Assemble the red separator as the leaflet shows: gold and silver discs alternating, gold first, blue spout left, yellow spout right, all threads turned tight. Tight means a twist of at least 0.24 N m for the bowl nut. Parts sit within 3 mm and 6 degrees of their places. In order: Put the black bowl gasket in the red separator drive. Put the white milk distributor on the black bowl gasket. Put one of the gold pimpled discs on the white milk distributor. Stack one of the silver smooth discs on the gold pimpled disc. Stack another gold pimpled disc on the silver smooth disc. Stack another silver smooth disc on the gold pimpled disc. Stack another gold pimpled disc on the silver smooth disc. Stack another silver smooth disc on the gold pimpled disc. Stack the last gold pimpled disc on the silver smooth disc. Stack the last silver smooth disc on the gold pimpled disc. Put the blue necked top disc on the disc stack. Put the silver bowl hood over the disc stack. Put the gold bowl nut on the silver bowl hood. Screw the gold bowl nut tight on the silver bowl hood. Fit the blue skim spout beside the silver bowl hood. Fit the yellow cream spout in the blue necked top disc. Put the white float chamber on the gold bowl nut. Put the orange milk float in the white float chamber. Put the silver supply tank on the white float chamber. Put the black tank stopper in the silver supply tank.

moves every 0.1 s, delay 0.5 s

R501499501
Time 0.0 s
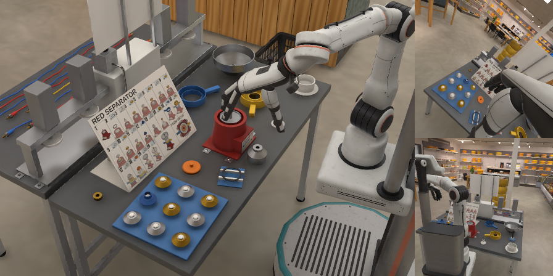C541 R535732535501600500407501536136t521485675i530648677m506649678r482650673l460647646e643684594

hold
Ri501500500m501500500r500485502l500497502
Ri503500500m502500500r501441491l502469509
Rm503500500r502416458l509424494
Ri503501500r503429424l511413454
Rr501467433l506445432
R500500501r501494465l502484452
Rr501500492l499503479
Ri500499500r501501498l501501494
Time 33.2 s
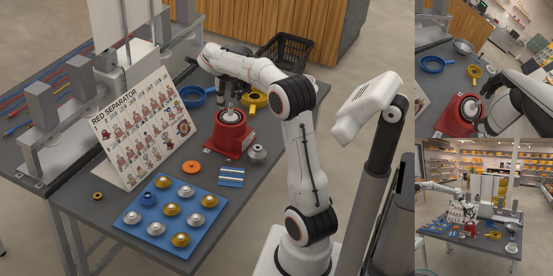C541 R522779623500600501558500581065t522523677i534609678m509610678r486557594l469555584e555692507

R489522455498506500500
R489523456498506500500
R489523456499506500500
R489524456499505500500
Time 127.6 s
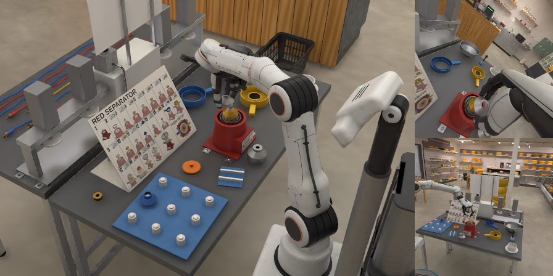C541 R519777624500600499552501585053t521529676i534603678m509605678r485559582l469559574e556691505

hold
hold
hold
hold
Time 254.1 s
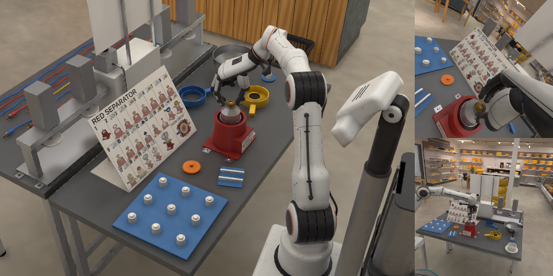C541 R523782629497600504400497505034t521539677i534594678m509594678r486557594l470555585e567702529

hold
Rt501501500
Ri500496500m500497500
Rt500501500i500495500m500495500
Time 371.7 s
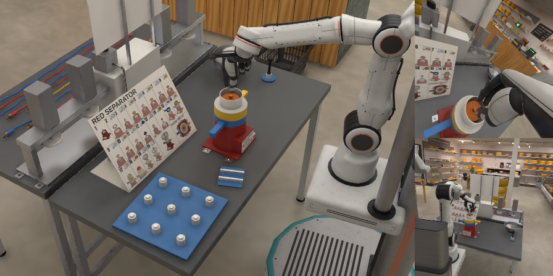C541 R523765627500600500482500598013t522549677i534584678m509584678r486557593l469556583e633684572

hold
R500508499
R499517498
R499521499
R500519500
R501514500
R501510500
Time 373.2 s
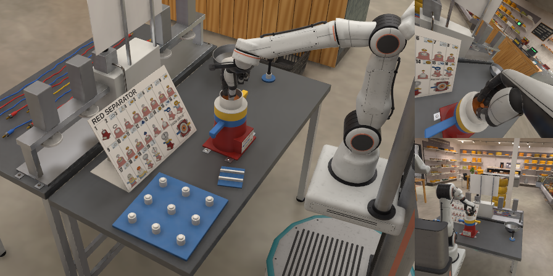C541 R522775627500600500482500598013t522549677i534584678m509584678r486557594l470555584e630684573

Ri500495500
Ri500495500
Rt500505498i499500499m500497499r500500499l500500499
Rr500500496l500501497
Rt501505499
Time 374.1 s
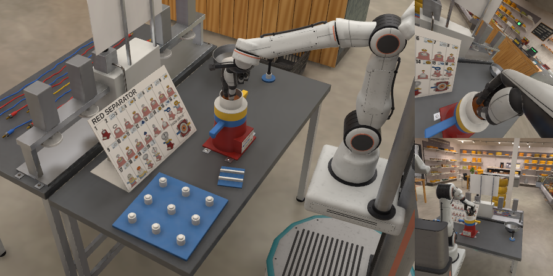C541 R522775627500600500482500598004t521553676i533575678m509581678r486557593l470555584e630684573

R501500501
hold
R502500502
R503500502
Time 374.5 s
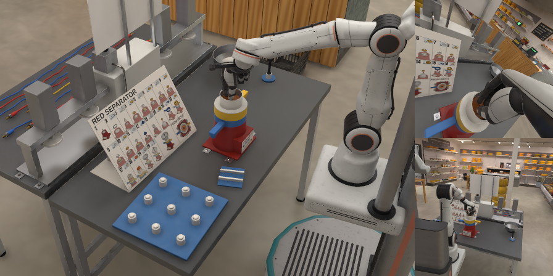C541 R522775627500600500482500598004t522554677i533577677m509581678r486558589l469557580e630684573

hold
hold
R501500501
hold
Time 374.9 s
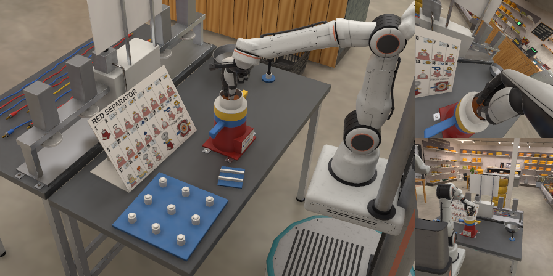C541 R523775627500600500482500598004t521554677i533576677m509581678r486558588l470557579e630684573

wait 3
R502499501
hold
hold
R500500500
hold
Rt499502499
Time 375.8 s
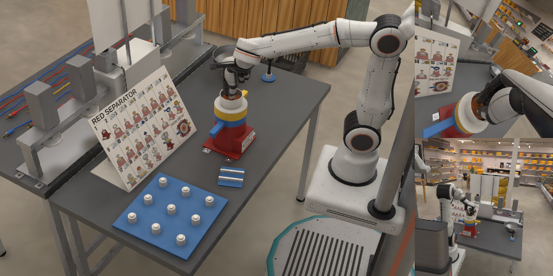C541 R523775628500600500482499598004t521554677i533576677m509581678r486558588l470557579e630684573

R501499500t500501500m500499500
R501498500t500499500i500501500m500501500
Rt500499500i500502500m500502500
R500497501t500498500i500503500m500502500
R500494501t500497500i500503500m500503500
R501492500i500504500m500501500r500500502l500500501
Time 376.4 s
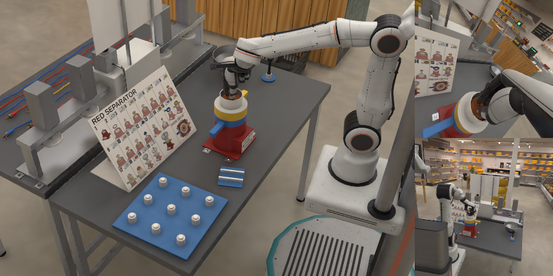C541 R523775628500600501482499598004t521553676i533576677m509581678r486558588l470557579e631684573

R501490500i500504501r500500503l500500502
R501489500l500500502
R501487500r500500503l500500502
R500487500r500500503l500500502
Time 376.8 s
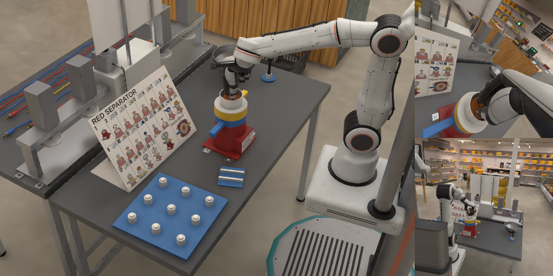C541 R523774628500600501482499598007t521552677i533578677m509583678r486558588l470557579e631684572

R500489500l500500502
R501491500r500499502
R501495500l501499501
Rl501499501
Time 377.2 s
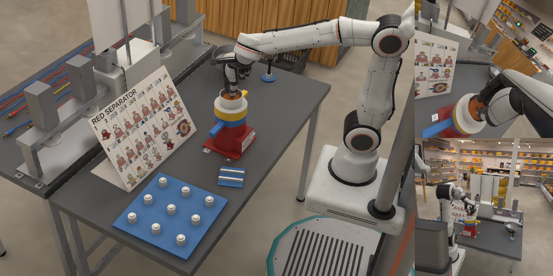C541 R523770628500600501482499598012t521550677i533583678m509584678r486558590l470557581e632684572

hold
hold
hold
hold
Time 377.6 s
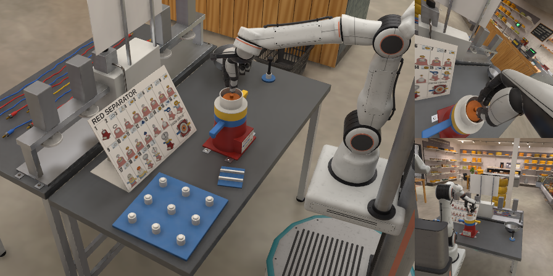C541 R523766628500600501481499598013t521550677i533583678m509584678r486558593l469556583e633684572

hold
R501498516t500495500i500506500m500505500
R502498532t500489500i500511500m500510500
R503500543499501500500
R504502549
R504505552501501500500
R504508551501502500500
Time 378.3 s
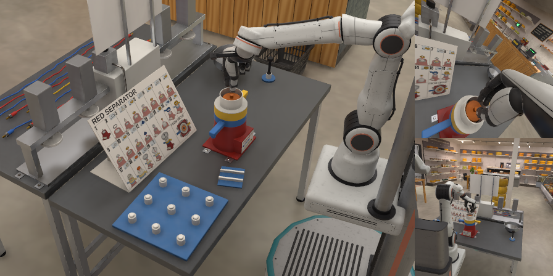C541 R523765628500600501481499598013t521550677i533583678m509584678r486557594l470555584e633684572

R503511550
R503512551
R504513550
R504513550502501501500
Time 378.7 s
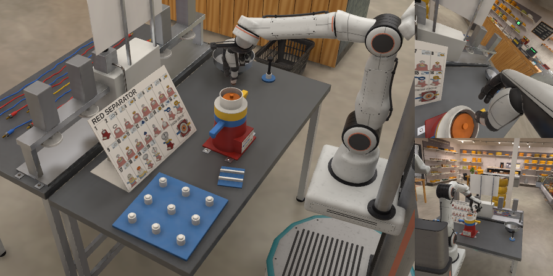C541 R524765645500600499482501598033t521539677i533594678m509594678r486557594l470555584e628684574

R503514549502502501500
R503514550
R503514550
R504514549501501500500
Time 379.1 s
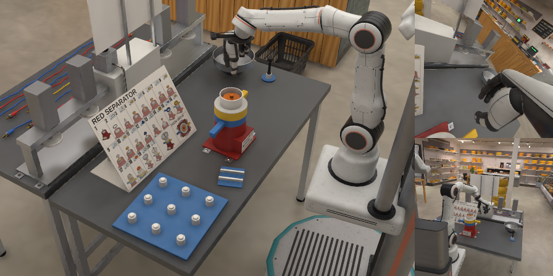C541 R525770667501600499484501599034t521539677i533594678m509594678r486557594l470555584e618685580

R504514549
R503515550502502501500
R503515549
R503515549
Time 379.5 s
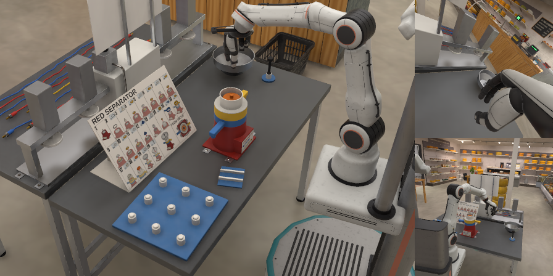C541 R526776689501600499485501599034t521539677i533594678m509594678r486557594l470555584e609688591

R503515549502501501500
R503516548
R504517548502501501500
R503518547
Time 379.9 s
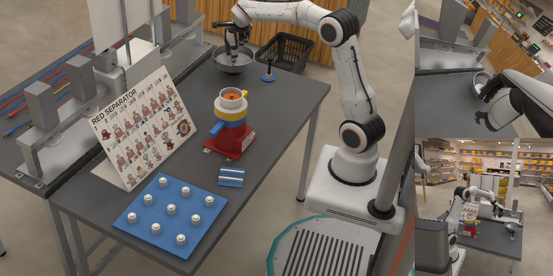C541 R527783711501600499487502599034t521539677i533594678m509594678r486557594l470555584e601695604

R503520546502502501500
R503521543
R502520536
R501517525
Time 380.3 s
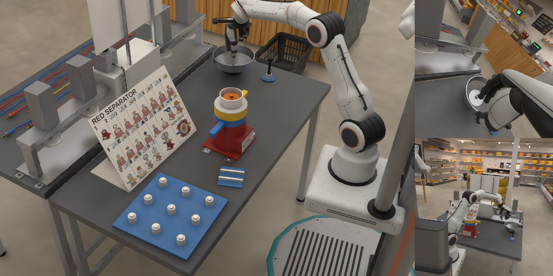C541 R528790733501600499488501599034t521539677i533594678m509594678r486557594l470555584e595705619

R500509512
hold
hold
hold
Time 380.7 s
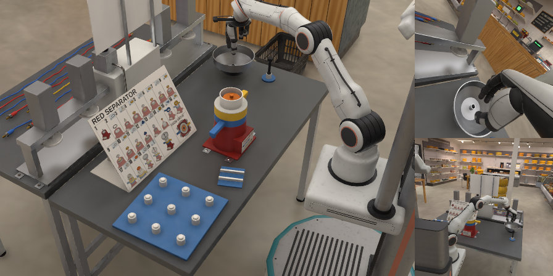C541 R529798753501600499490501599034t521539677i533594678m509594678r486557594l470555584e591722634

R500499499500500500500
hold
hold
hold
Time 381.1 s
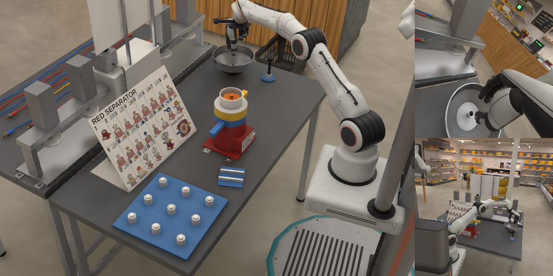C541 R529804760500600500490500599034t521539677i533594678m509594678r486557594l470555584e589729639

hold
hold
R500498498
hold
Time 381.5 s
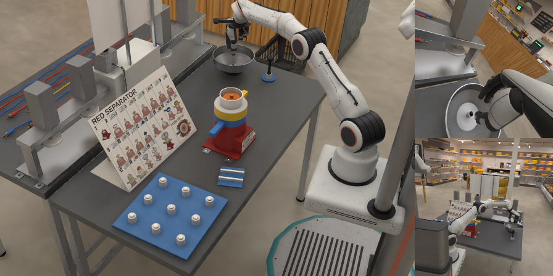C541 R529803760500600500490500599034t521539677i533594678m509594678r486557594l470555584e589729639

hold
R501498499
hold
R501505498
R502516498
R503526498
R503528498
R502529498
R501529498
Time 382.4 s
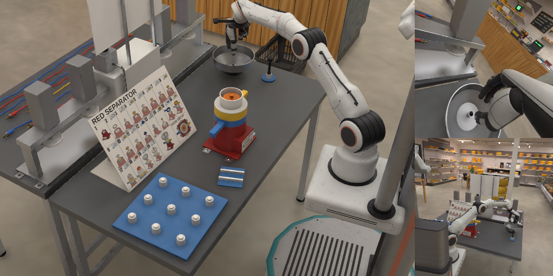C541 R529803760500600500490500599034t521539677i533594678m509594678r486557594l470555584e589729639

R501526498
R501519499
R501510499
R500503499
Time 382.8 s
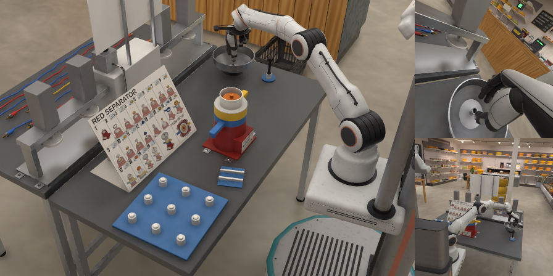C541 R530813760500600500490500599034t521539677i533594678m509594678r486557594l470555584e589730639

hold
hold
R501499499
hold
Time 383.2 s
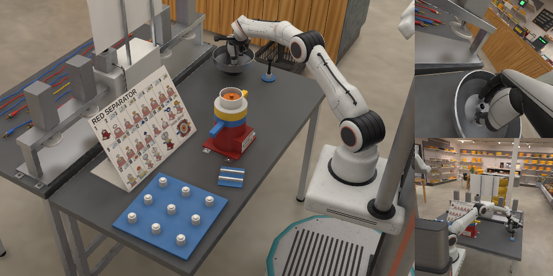C541 R530825759500600500490500599034t521539677i533594678m509594678r486557594l470555584e588733641

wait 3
R501499499t500505500i500494500m500495500
hold
Rt500505500i500494500m500494500
Rt500504500i500494500m500494500
Rt500504500i500494500m500494500
Rt500504500i500494500m500494500
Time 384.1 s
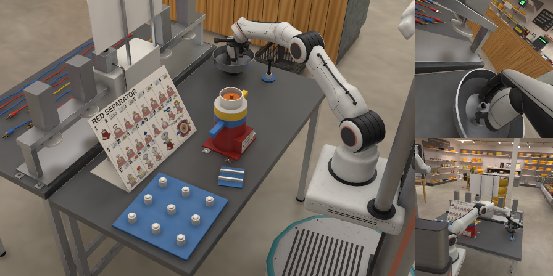C541 R530826760500600500490500599034t521539677i533594678m509594678r486557594l470555584e588734641

Rt500499500i500493500m500494500
Rt500499500i500494500m500499500
Ri500493500m500500499
Rt500506499i500498499m500497499
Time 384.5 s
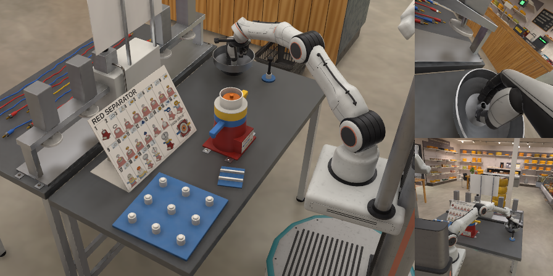C541 R530826760500600500490500599021t521544677i533587679m509587678r486557594l470555584e588734641

Rt501511498i499497498m500494498r500501497l500500498
Rt501512497i499497498r500500496l501500496
Rt501512497i499496498m500494497r500500496l501501496
Ri499495498r500500496l501501496
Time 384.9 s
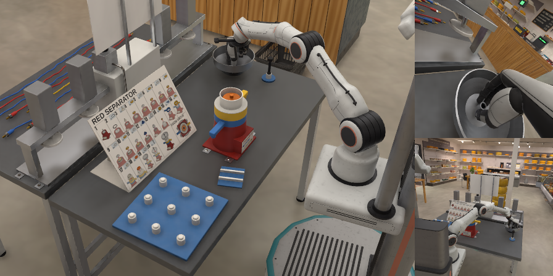C541 R530826760500600500490500599015t521544677i534579679m509582679r486557594l470555584e588734641

Rm499493497r500500496l501501496
Rr500500496
Rr499501496l500501497
R500491494r499501496l500501497
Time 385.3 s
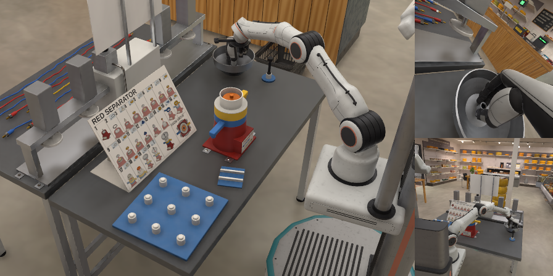C541 R530826759500600500490500599013t521546677i534578678m509582679r486557592l470556582e588734641

R500479486
R499468477t501512497r500501496l500501497
R498463468t500513496i499495498m500492496
R497463461500499499500t500515495i499494498m500491496r500502498l500501498
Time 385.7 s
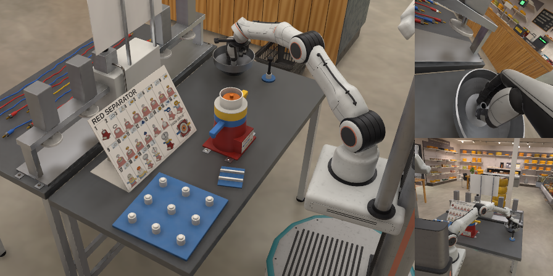C541 R530826760500600500490500599012t521546677i534577678m509582678r487557587l470557577e588734641

R497464458r499502499l500501499
R498468458499499499500i498494498r499502499
R498469456r499502499
R498470455499499500500
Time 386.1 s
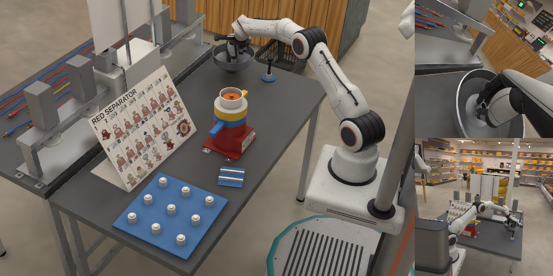C541 R530819754500600501490499599011t522547677i534577678m508582678r486558583l470558574e590726637

R497471455
R497472455498499499500
R497472454498499499500
R497473454
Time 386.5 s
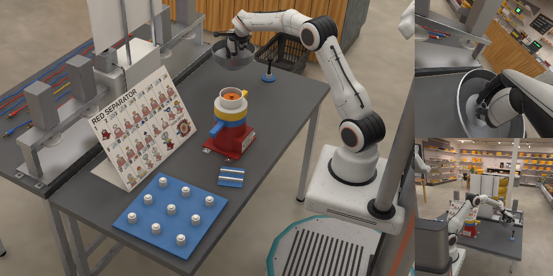C541 R529805737500600502489498599010t522548676i534577678m509582678r486560580l469559572e594709623

R498473453499499499500
R498474453
R497473453498499500500
R497474454498499500500
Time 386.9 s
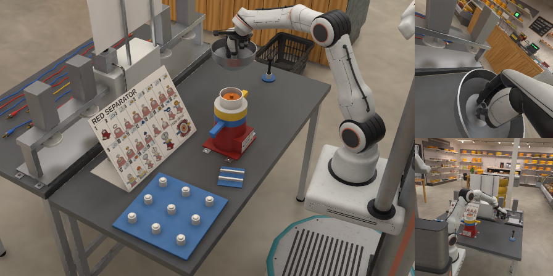C541 R528793717500600502488498599011t522548676i534577678m509582678r485561580l469560572e599698608

R497475453
R497475452499498499500
R497475452
R498476452
